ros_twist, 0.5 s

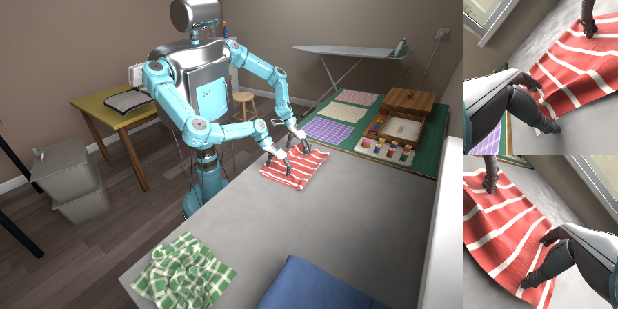R 518 -10 796, 1 0 -100, 100 5 1, 89, tips 15 -5 125, 21 98 126, 4 100 126. L 519 184 794, 2 0 -100, -100 8 -2, 89, tips 15 5 124, 21 -98 125, 4 -101 125. Base. Camera 899 -736 1461, -55 60 -58, 77 64 -7

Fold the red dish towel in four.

right_twist: {linear: {x: 0.003, y: 0.000, z: -0.001}, angular: {x: 0.00, y: 0.00, z: 0.00}}
right_gripper: {position: 0.063}
right_thumb: {thumb_x: 0.000, thumb_y: 0.050, thumb_z: 0.006}
right_index: {index_x: -0.002, index_y: -0.033, index_z: 0.004}
right_middle: {middle_x: 0.001, middle_y: -0.023, middle_z: 0.002}
left_twist: {linear: {x: 0.001, y: -0.001, z: 0.002}, angular: {x: 0.00, y: -0.02, z: 0.00}}
left_gripper: {position: 0.094}
left_thumb: {thumb_x: -0.001, thumb_y: 0.002, thumb_z: -0.002}
left_index: {index_x: 0.000, index_y: 0.000, index_z: 0.000}
left_middle: {middle_x: 0.002, middle_y: 0.003, middle_z: 0.000}
cmd_vel: {linear: {x: 0.000, y: 0.000}, angular: {z: 0.000}}
